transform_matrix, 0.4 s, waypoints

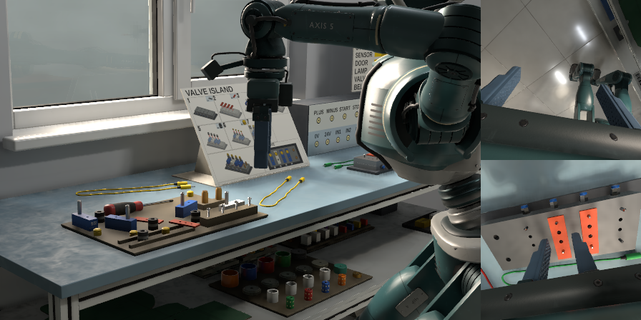R 5 -753 63, 0 0 -100, 62 79 0, 32. L 348 370 259, 0 0 -100, 0 -100 0, 110. Base. Camera 300 1456 475, 7 -98 -21, -100 -8 1
right matrix: -0.788 0.616 -0.003 0.005 0.616 0.788 0.003 -0.753 0.005 0.000 -1.000 0.063; gripper: 0.032
left matrix: 1.000 0.001 0.000 0.348 0.001 -1.000 0.001 0.370 0.000 -0.001 -1.000 0.259; gripper: 0.110
base: 0.000 0.000 0.000

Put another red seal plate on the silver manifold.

right matrix: -0.943 0.332 -0.004 0.054 0.332 0.943 0.009 -0.691 0.007 0.007 -1.000 0.101
left matrix: 1.000 0.001 0.000 0.348 0.001 -1.000 0.000 0.370 0.000 0.000 -1.000 0.259
